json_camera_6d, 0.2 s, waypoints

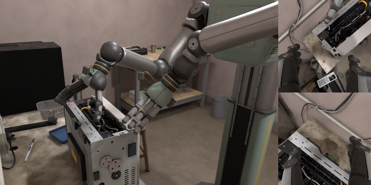R -207 54 776, -44 87 -21, -89 -40 20, 126, tips 0 -76 145, 23 74 147, 0 74 147, -23 74 147. L -7 89 735, -65 74 17, 18 -7 98, 126, tips 0 76 145, 23 -74 147, 0 -74 147, -23 -74 147. Camera 1403, 1 -93 -35
{"right": {"position": [-0.207, 0.054, 0.776], "rotation": [-0.093, -0.278, -0.956, -0.892, -0.404, 0.204], "gripper": 0.126, "thumb": [0.000, -0.076, 0.145], "index": [0.023, 0.074, 0.147], "middle": [0.000, 0.074, 0.147], "ring": [-0.023, 0.074, 0.147]}, "left": {"position": [-0.007, 0.089, 0.735], "rotation": [-0.735, -0.672, 0.087, 0.180, -0.070, 0.981], "gripper": 0.126, "thumb": [0.000, 0.076, 0.145], "index": [0.023, -0.074, 0.147], "middle": [0.000, -0.074, 0.147], "ring": [-0.023, -0.074, 0.147]}}

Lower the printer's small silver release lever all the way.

{"right": {"position": [-0.207, 0.056, 0.776], "rotation": [-0.087, -0.277, -0.957, -0.895, -0.401, 0.197], "gripper": 0.126, "thumb": [0.000, -0.075, 0.145], "index": [0.023, 0.074, 0.146], "middle": [0.000, 0.074, 0.146], "ring": [-0.023, 0.074, 0.147]}, "left": {"position": [-0.007, 0.089, 0.735], "rotation": [-0.736, -0.672, 0.087, 0.180, -0.070, 0.981], "gripper": 0.126, "thumb": [0.000, 0.075, 0.145], "index": [0.023, -0.074, 0.147], "middle": [0.000, -0.074, 0.147], "ring": [-0.023, -0.074, 0.147]}}
